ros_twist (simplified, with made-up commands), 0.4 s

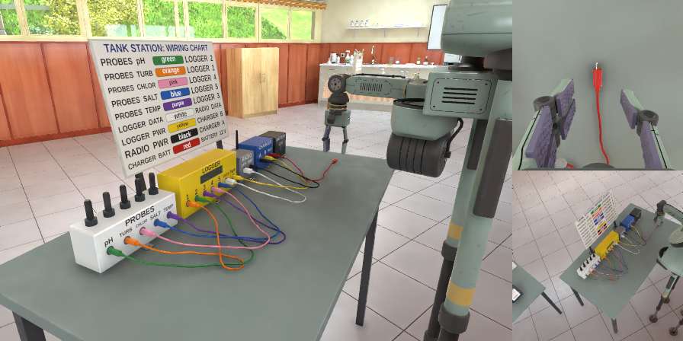R 533 -453 63, 0 0 -100, -100 5 0, 56. Base. Camera 199 833 436, 44 -83 -34, -88 -47 0

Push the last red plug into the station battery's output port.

twist: {linear: {x: -0.001, y: 0.000, z: -0.035}, angular: {x: 0.00, y: 0.00, z: 0.00}}
gripper: {position: 0.030}
cmd_vel: {linear: {x: 0.000, y: 0.000}, angular: {z: 0.000}}
